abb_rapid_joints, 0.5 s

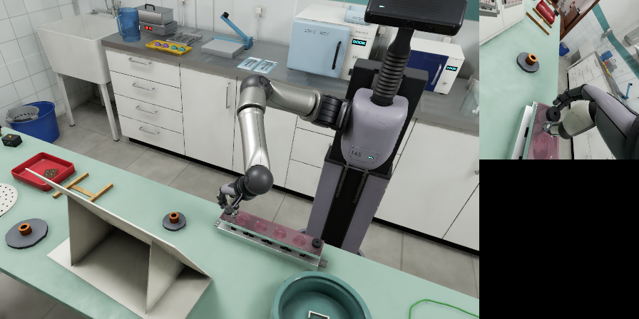R joints 126 44 39 92 98 99 -28, 471 -311 78, 0 0 -100, -47 -88 0, 33, tips 12 16 104, 19 61 106, 5 62 106, -8 34 55. Torso joints 728. Base. Camera 1069 -37 765, -73 -31 -61, -42 91 5
MoveAbsJ [125.9,43.6,38.7,92.1,98.4,99.1,-28.1], vmax, fine, tool0;
g_MoveTo 32.7;
Set_thumb [12.4,16.4,104.5];
Set_index [19.5,61.4,105.5];
Set_middle [4.9,61.9,105.6];
Set_ring [-8.4,34.1,55.3];
Set_torso [728.5];
Set_base [0.0,0.0,0.0];

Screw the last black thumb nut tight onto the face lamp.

MoveAbsJ [144.6,67.8,28.7,119.9,63.1,73.7,-84.5], vmax, fine, tool0;
g_MoveTo 32.4;
Set_thumb [12.6,16.0,104.3];
Set_index [19.6,60.7,105.5];
Set_ring [-8.4,34.2,54.8];
